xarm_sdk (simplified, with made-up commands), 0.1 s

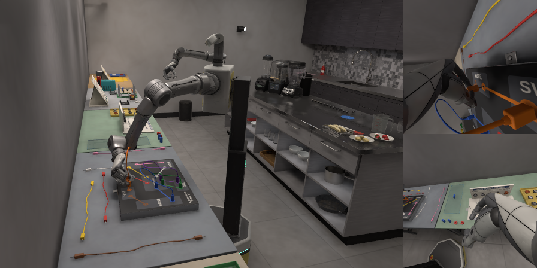R 466 -372 405, -42 54 -73, 91 29 -31, 14, tips 16 29 122, 18 72 124, 7 47 81, -11 44 71. L 340 740 71, -77 15 -62, -20 -98 1, 0, tips 18 -39 122, 19 -61 123, 7 -48 68, -11 -47 60. Base. Camera -198 1939 759, 16 -93 -32, -98 -19 4
right.set_servo_cartesian([466.4, -371.9, 404.7, -157.0, -37.4, 93.3])
right.set_gripper_position(115)
right.move_thumb(16.2, 29.2, 122.3)
right.move_index(17.6, 72.2, 123.6)
right.move_middle(6.8, 46.6, 80.5)
right.move_ring(-10.7, 43.5, 71.3)
left.set_servo_cartesian([340.0, 740.3, 71.2, 178.8, 51.6, -12.2])
left.set_gripper_position(0)
left.move_thumb(17.8, -38.8, 121.8)
left.move_index(19.3, -60.8, 123.0)
left.move_middle(7.2, -48.4, 68.1)
left.move_ring(-10.7, -46.7, 60.4)
base.move(0.0, 0.0, 0.0)

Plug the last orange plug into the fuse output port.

right.set_servo_cartesian([466.1, -371.8, 404.7, -157.1, -37.4, 93.3])
right.set_gripper_position(118)
right.move_thumb(16.0, 29.0, 122.3)
right.move_index(17.4, 72.7, 123.8)
right.move_middle(6.8, 46.7, 80.6)
right.move_ring(-10.7, 43.3, 72.0)
left.set_servo_cartesian([340.2, 740.2, 70.3, 178.7, 51.5, -12.3])
left.move_thumb(22.5, -71.1, 103.9)
left.move_index(26.0, -31.4, 100.3)
left.move_middle(7.2, -48.4, 68.0)
base.move(0.1, -0.1, 0.0)
